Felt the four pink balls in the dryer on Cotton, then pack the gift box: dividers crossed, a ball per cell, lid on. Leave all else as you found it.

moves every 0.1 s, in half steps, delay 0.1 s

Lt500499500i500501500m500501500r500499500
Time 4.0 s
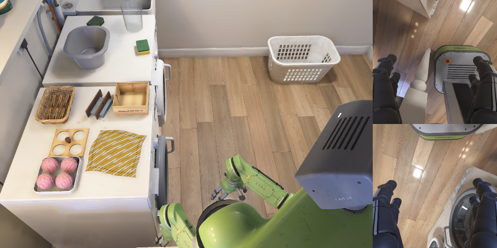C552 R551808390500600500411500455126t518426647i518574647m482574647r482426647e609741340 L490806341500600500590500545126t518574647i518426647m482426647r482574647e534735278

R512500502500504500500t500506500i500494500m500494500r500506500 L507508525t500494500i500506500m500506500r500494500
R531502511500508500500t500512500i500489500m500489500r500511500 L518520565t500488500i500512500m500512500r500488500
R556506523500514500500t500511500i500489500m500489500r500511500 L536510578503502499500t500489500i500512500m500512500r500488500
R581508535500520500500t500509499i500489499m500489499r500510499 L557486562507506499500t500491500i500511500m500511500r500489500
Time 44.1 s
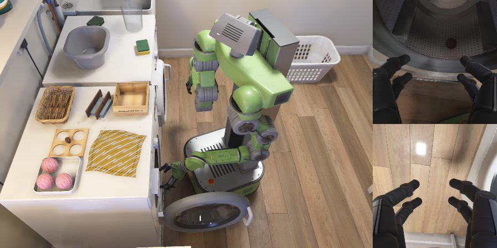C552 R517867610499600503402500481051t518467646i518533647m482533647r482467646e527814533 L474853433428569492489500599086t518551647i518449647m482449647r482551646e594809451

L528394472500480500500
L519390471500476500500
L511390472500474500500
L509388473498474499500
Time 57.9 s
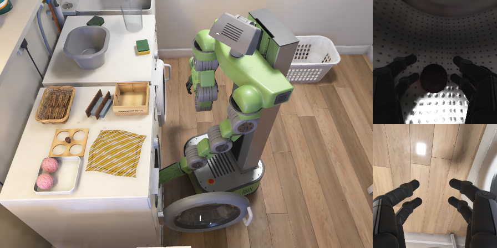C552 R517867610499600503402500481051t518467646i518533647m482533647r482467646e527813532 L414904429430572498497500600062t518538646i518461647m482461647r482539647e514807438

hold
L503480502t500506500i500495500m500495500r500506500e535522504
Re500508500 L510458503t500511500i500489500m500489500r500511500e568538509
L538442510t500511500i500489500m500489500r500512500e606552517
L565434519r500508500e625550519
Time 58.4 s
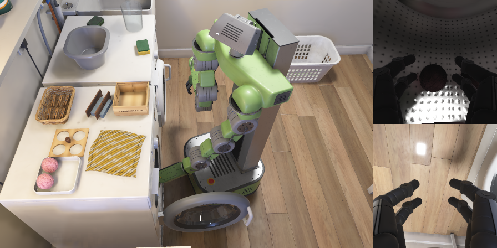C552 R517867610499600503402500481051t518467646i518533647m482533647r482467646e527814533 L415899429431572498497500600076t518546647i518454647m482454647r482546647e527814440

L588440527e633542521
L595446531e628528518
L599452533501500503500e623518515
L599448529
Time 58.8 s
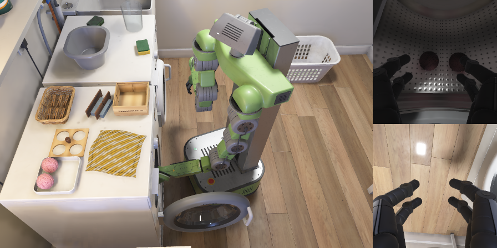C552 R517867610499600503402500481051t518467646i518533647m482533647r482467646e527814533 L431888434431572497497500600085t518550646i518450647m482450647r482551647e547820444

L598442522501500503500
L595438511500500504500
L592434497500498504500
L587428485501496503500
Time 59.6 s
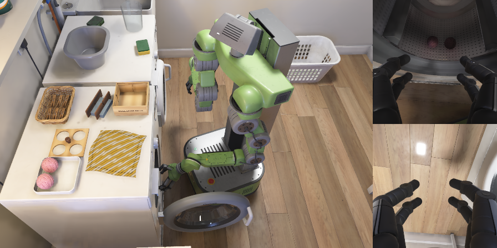C552 R517867610499600503402500481051t518467646i518533647m482533647r482467646e527814533 L469860435428569494492500600085t518550646i518450647m482449647r482551647e590815449

L547400474502484501500
L535396474500482500500
L522392473498480499500e496494495
L512390475500478500500e476504489
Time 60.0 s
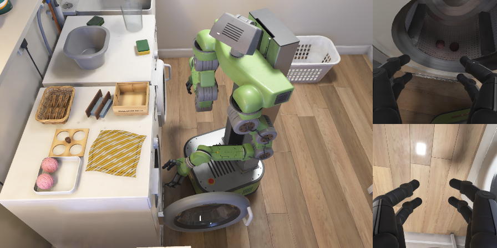C552 R517867610499600503402500481051t518467646i518533647m482533647r482467646e527814533 L479839429429569487481500598085t518550646i518450647m482449647r482551647e598809453

Re500502500 L508388474500476500500e462498483
L505388475501476498500
L505390475501476498500
L505390475501474498500
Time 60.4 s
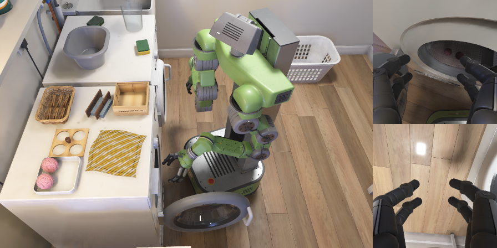C552 R517867610499600503402500481051t518467646i518533647m482533647r482467646e527815533 L482813423433569474463500593085t518550646i518449647m482449647r482551647e588809450

L504388477500476500500
L504386477498476499500
L505386480497480501500
L503386483497482505500
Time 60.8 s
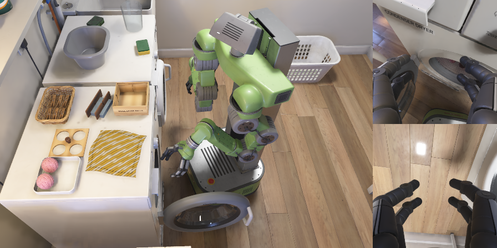C552 R517867610499600503402500481051t518467646i518533647m482533647r482467646e527815533 L484793418438570464449500586085t518550646i518449647m482449647r482551647e575805447

L502388485494486510500
L501386489489490515500
L499386495485496519500
L494386499483500522500e434478499
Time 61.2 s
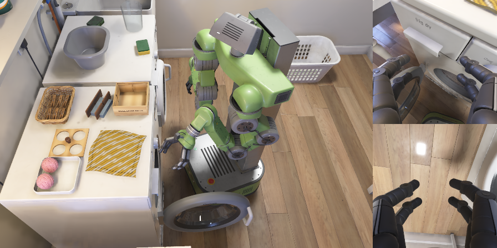C552 R517867610499600503402500481051t518467646i518533647m482533647r482467646e527815533 L484769415438564455441500581085t518550646i518449647m482449647r482551647e562795445

L480392498483502522500e418480502
L462400494484502523500e406478504
L434420490487502518500
L412440489491502511500
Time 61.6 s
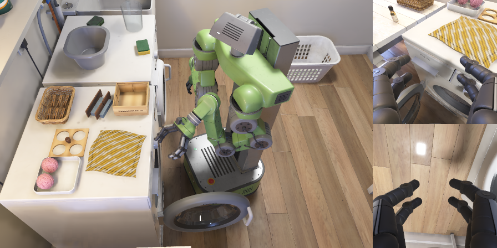C552 R517867610499600503402500481051t518467646i518533647m482533647r482467646e527815533 L480746414429548448441500581085t518550646i518449647m482449647r482551647e546790446

L396464484
L390482483
L386492481500500500500e428480489
L385496483
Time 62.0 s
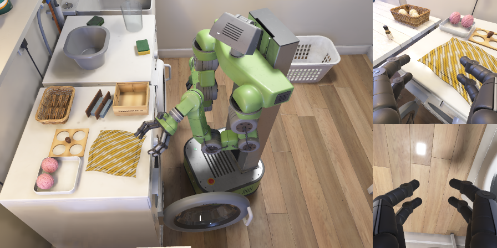C552 R517867610499600503402500481051t518467646i518533647m482533647r482467646e527815533 L459737411427544447442500581085t518550646i518449647m482449647r482551647e530783445

L385496483502500501500
L386496481503500499500
L386496481
L385498483500502500500
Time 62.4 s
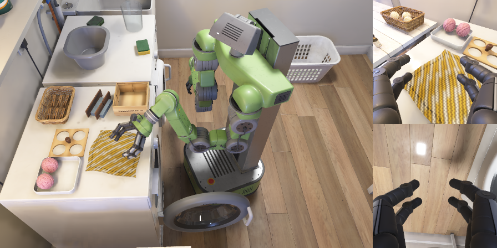C552 R517867610499600503402500481051t518467646i518533647m482533647r482467646e527815533 L436736408428545447441500581085t518550646i518449647m482449647r482551647e516776443

L385498483500500500500
L386498481501500498500
L386496481
L386496481502502501500
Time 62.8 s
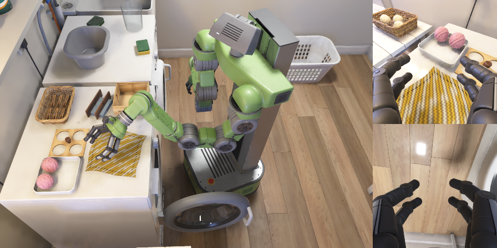C552 R517867610499600503402500481051t518467646i518533647m482533647r482467646e527815533 L412735404430547447440501580085t518550646i518449647m482449647r482551647e503766441

L388498482503502499500
L388498482
L388498482500500500500
L393498482502500501500
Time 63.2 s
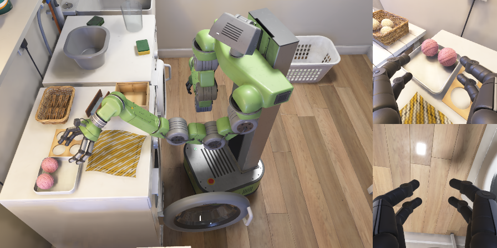C552 R517867610499600503402500481051t518467646i518533647m482533647r482467646e527815533 L388734400430549448440501580085t518550646i518449647m482449647r482551647e491752438

L416498486502500501500
L443500491
L471502495
L490504497
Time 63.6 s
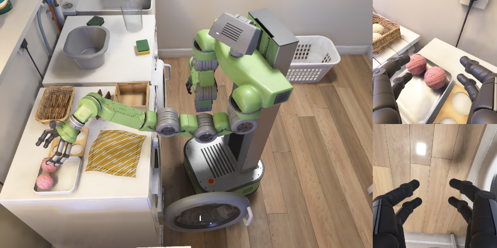C552 R517867610499600503402500481051t518467646i518533647m482533647r482467646e527815533 L369733397431550448440501580085t518550646i518449647m482449647r482551647e482733437

hold
hold
hold
hold
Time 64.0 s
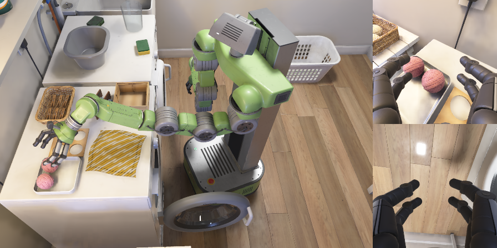C552 R517867610499600503402500481051t518467646i518533647m482533647r482467646e527815533 L368733397431550448440500580085t518550646i518449647m482449647r482551647e482734437

L504500498
L505502496
hold
hold
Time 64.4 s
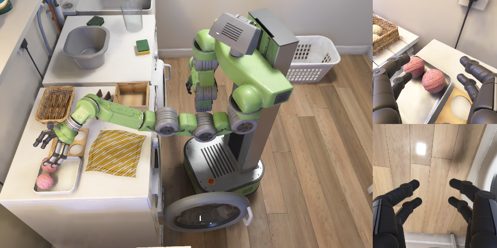C552 R517867610499600503402500481051t518467646i518533647m482533647r482467646e527815533 L369734397430550448440500580085t518550646i518449647m482449647r482551647e482735437

hold
L501510498t500495500i500503500m500502500r500498500
L498524496t500490500i500508500m500508500r500492500
L493538492t500487500i500512500m500511500r500488500
L492542491t500491500i500512500m500512500r500488500
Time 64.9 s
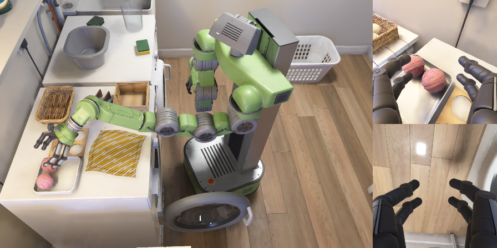C552 R517867610499600503402500481051t518467646i518533647m482533647r482467646e527815533 L368736397431550448440500580078t518546647i518452647m482452647r482549647e482736437

L493538492i500512500m500512500r500488500
L494530494t500493500i500512500m500512500r500488500
L499516497t500499500i500501500m500501500r500499500
L501506498t500492499i500509498m500510498r500490498
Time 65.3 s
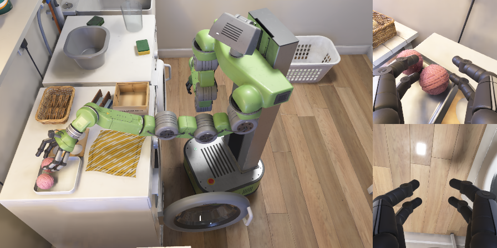C552 R517867610499600503402500481051t518467646i518533647m482533647r482467646e527815533 L366744395431550448440500580054t518536647i518466647m482465647r482535647e482740436

L501506498501500498500t500485496i500520494m500523494r500477494
Lt500476492i500534487m500537487r500464487
Lt500481493m500537487r500464487
Lt500494498i500510497m500531490r500470490
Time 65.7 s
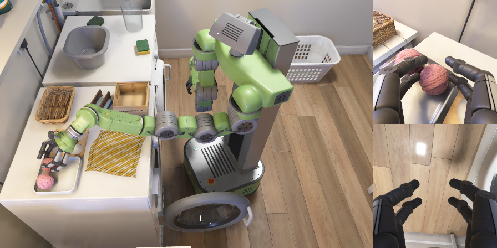C552 R517867610499600503402500481051t518467646i518533647m482533647r482467646e527815533 L366745395431550448440500580018t518520643i518486641m482467646r482532646e481740436

Lt500515507i500476510m500505501r500496501
Lr500496501
Lm500504501r500496501
L504496500m500506500r500495500
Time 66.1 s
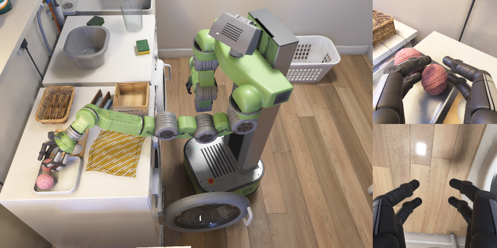C552 R517867610499600503402500481051t518467646i518533647m482533647r482467646e527815533 L366745395431550448440500580033t518526646i518477646m482469647r482531647e481740436

Lr500494499
Lm500507499r500493499
hold
Lm500508498r500492499
L503496499r500492499
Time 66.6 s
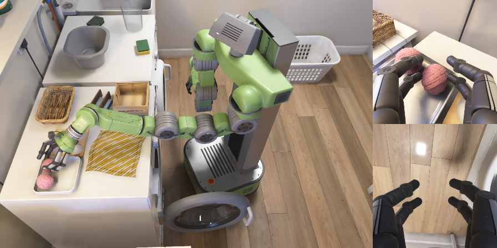C552 R517867610499600503402500481051t518467646i518533647m482533647r482467646e527815533 L366745395431550448440500580039t518527647i518472647m482469648r482531647e482740436

L503494499r500491499
Lm500508498r500491498
Lm500509498r500490498
Lm500509497
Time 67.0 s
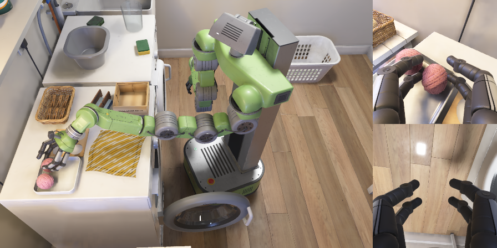C552 R517867610499600503402500481051t518467646i518533647m482533647r482467646e527815533 L366745395431550448440500580039t518527647i518472647m482470647r482530647e482740436

Lr500490497
L506490501m500510497
L509472505r500489497
L525452509
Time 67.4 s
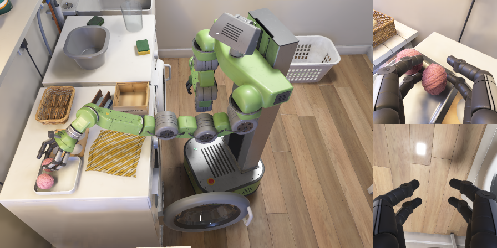C552 R517867610499600503402500481051t518467646i518533647m482533647r482467646e527815533 L367743395431550448440500580039t518527647i518472647m482470646r482529647e482739436

L549438514
L578450517500498500500m500511498r500489497
Re500498500 L600474514e534566508
L611498511500496500500
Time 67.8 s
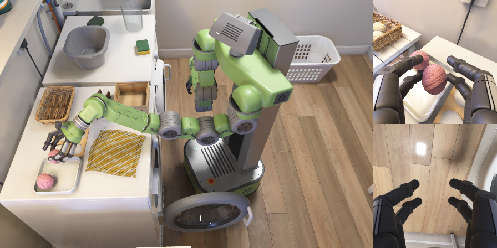C552 R517867610499600503402500481051t518467646i518533647m482533647r482467646e527815533 L381733399431550448440500580039t518527647i518472647m482471646r482529646e487746438

L615504508m500511498
L616504511501494498500r500489498
L616504511m500512498
L615504513499494497500
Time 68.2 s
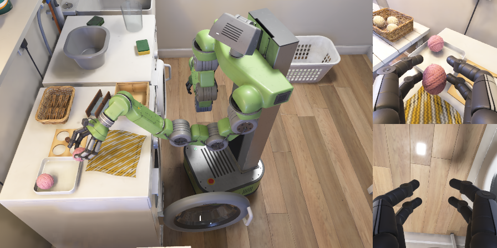C552 R517867610499600503402500481051t518467646i518533647m482533647r482467646e527815533 L404734401432549446438500578039t518527647i518472647m482471647r482528646e498760440

L616504511
L616506511501496498500
L614506510501494498500
L614504510501494498500
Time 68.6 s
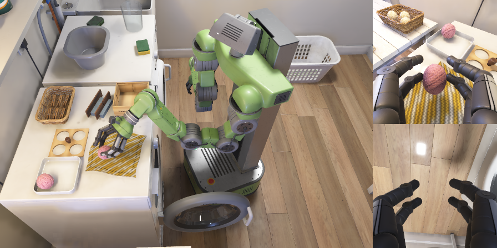C552 R517867610499600503402500481051t518467646i518533647m482533647r482467646e527815533 L425735404433549445436500577039t518527647i518472647m482472647r482529647e507767441

Re500498500 L616504511r500488497e552532509
L615504513501496498500m500511497e554528510
Re500500500 L615504513501494498500e547528511
L615506513
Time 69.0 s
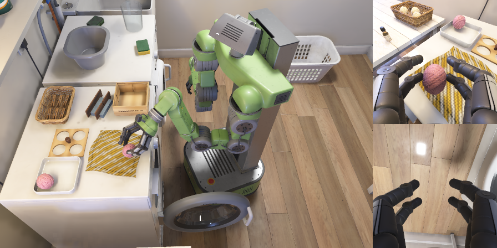C552 R517867610499600503402500481051t518467646i518533647m482533647r482467646e527815533 L448736406434549443435500576039t518527647i518472647m482472647r482528646e519775443

L615510513501496498500
L610522517501496498500
L601538525
L584560534503498495500
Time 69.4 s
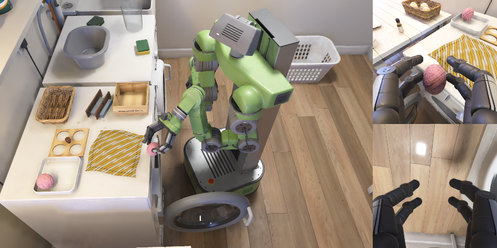C552 R517867610499600503402500481051t518467646i518533647m482533647r482467646e527815533 L473740411435548441433500574039t518527647i518472647m482472647r482528646e536783447

L564580541506500494500
L544594544506502494500
L528602544503504495500r500489498
Re500498500 L518606540504506493500e602550478
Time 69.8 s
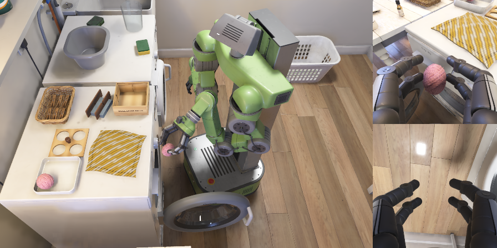C552 R517867610499600503402500481051t518467646i518533647m482533647r482467646e527815533 L483755419435551443434500575039t518527647i518472647m482472646r482528646e548793448

L512608535505510491500
L511610529506512490500
L508612523506514490500m500510498
L504612516506514490500
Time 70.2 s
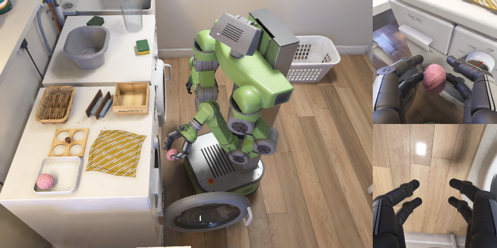C552 R517867610499600503402500481051t518467646i518533647m482533647r482467646e527814533 L486778426434556449440501580039t518527647i518472647m482472646r482528647e569802443

L503610511507516488500
L502610508507520488500
L501612507507520488500
L501612507507520488500
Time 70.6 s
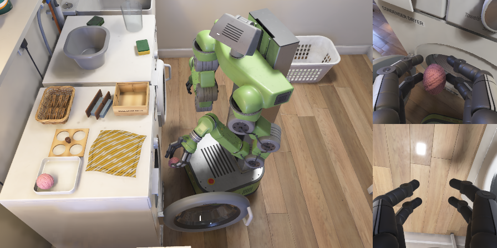C552 R517867610499600503402500481051t518467646i518533647m482533647r482467646e527814533 L486801429434563460450502587039t518527647i518472647m482472647r482528647e587806439

L499612506507520488500
L500610504507520488500m500510497
L500610504505520487500
L493610508506520490500
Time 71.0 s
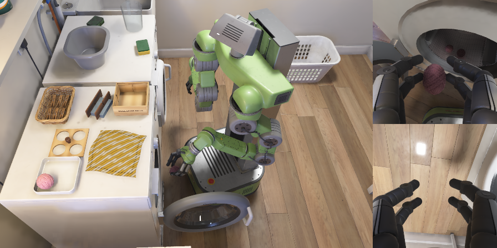C552 R517867610499600503402500481051t518467646i518533647m482533647r482467646e527814533 L486825430435571472463502593039t518527647i518472647m482472647r482528647e598806442

L485610510505520491500r500490497
L473606510504520493500m500509498
L461602512503520495500
L445594515504518498500
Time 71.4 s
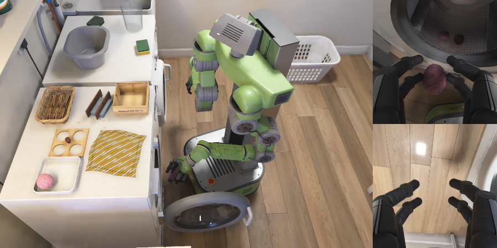C552 R517867610499600503402500481051t518467646i518533647m482533647r482467646e527814533 L482848432436575483476501597039t518527647i518472647m482472646r482527646e599808447

L433588517502516501500
L423578518501516505500r500491498
L416570521501516507500
L411564523501514507500
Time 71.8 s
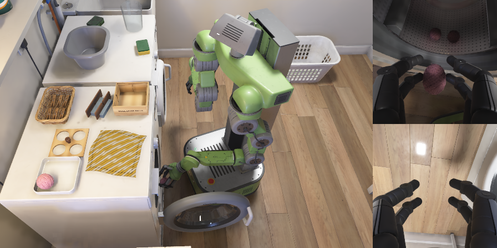C552 R517867610499600503402500481051t518467646i518533647m482533647r482467646e527814533 L468866436434575492488500599039t518527647i518472647m482472646r482527646e587814448

L407562525499512506500
L406556527499510502500
L405550533500508496500
L403544537500506491500
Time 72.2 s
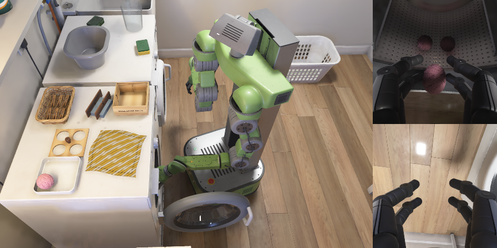C552 R517867610499600503402500481051t518467646i518533647m482533647r482467646e527814533 L446881442432574497496500600039t518527647i518472647m482472646r482527646e564820445

L406542541501502487500r500492498
L419544537501500487500
L444550526500500491500
L470556513
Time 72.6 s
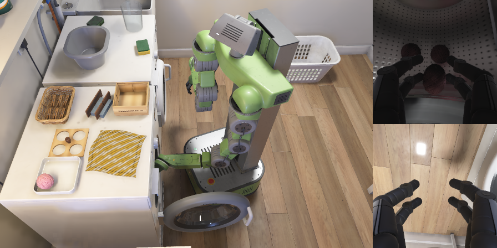C552 R517867610499600503402500481051t518467646i518533647m482533647r482467646e527814533 L431889449438578498497500600039t518527647i518472647m482472646r482528646e546819446

L486556504501502498500
L495552501
L497544501500500500500
L500530500
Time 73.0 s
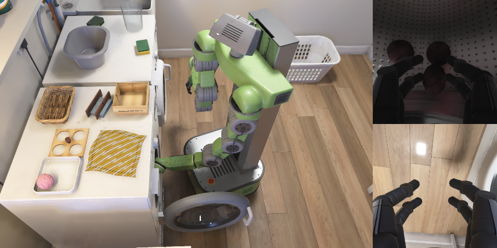C552 R517867610499600503402500481051t518467646i518533647m482533647r482467646e527814533 L428901450439579498497500600039t518527647i518472647m482472646r482528646e536817447

L500512500m500509499
hold
hold
Lm500509498
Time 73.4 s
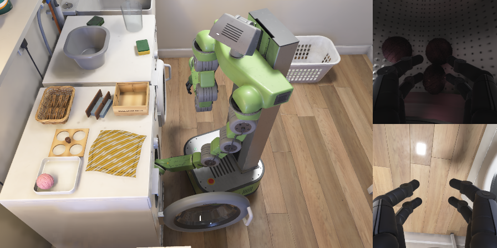C552 R517867610499600503402500481051t518467646i518533647m482533647r482467646e527814533 L428904450439579498497500600039t518527647i518472647m482472647r482528646e533817447

Lr500492499
hold
L498500499
hold
hold
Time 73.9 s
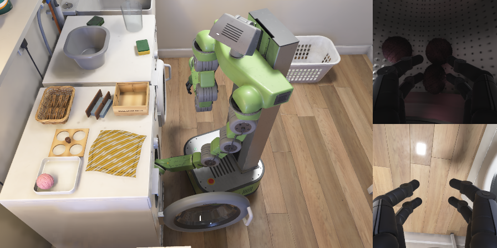C552 R517867610499600503402500481051t518467646i518533647m482533647r482467646e527814533 L427904450439579498497500600039t518527647i518472647m482472647r482528647e532817447

Lm500508497
Lr500491498
Lt500503500i500498500m500506498r500493498
Lt500508500i500492500m500500499r500500498
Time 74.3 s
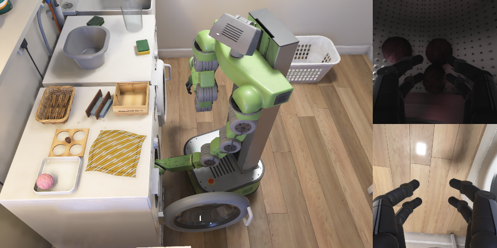C552 R517867610499600503402500481051t518467646i518533647m482533647r482467646e527814533 L427904450439579498497500600039t518527647i518472647m482472646r482528647e532817447

Lt500511500i500489500m500495499r500505498
Lm500493499r500507499
Lm500492500r500507500
Lm500493501r500506501
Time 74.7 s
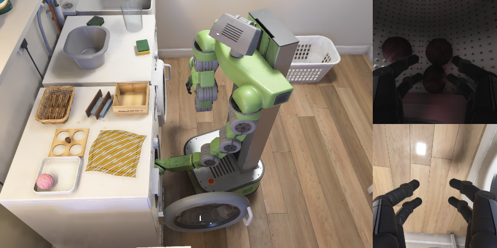C552 R517867610499600503402500481051t518467646i518533647m482533647r482467646e527814533 L427904450439579498497500600058t518537647i518463647m482468645r482532645e532817447

Lr500505501
hold
hold
hold
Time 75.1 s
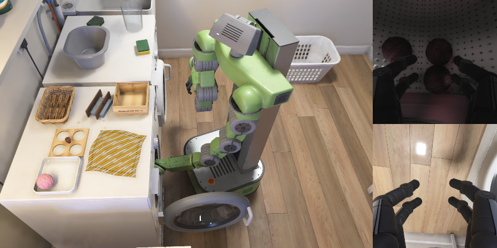C552 R517867610499600503402500481051t518467646i518533647m482533647r482467646e527814533 L427904450439579498497500600061t518539647i518462647m482462646r482539646e532817447

L502480501t500504500i500495500m500495500r500504500
L504456500t500510500i500490500m500490500r500511500
L514426496t500512500i500488500m500488500r500512500
L528410491500500504500r500508500
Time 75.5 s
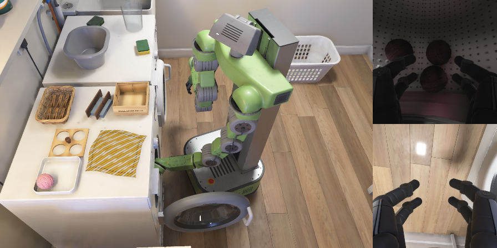C552 R517867610499600503402500481051t518467646i518533647m482533647r482467646e527814533 L428900450439579498497500600069t518543647i518457647m482458647r482543647e535817447

L557418477500500509500
L582438466499500513500
L595446462500500516500
L596444465499500513500
